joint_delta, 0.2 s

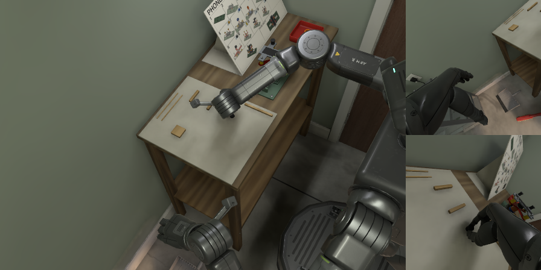R joints 102 0 -114 65 73 -95 126, 593 -54 846, 3 -6 -100, 48 -87 6, 2, tips 15 34 124, 16 59 126, 7 44 65, -10 42 58, -22 41 53. L joints 17 66 25 122 70 -98 20, 396 429 987, 0 0 -100, -100 0 0, 96, tips 15 12 123, 21 -106 124, 4 -106 125, -13 -107 122, -28 -104 102. Torso joints 224. Base. Camera 114 592 1926, 38 -40 -84, -82 -57 -10

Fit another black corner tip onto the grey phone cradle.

R498501499503498501503498t501505499i501495499m500500501r500500501l501500501 B500500500
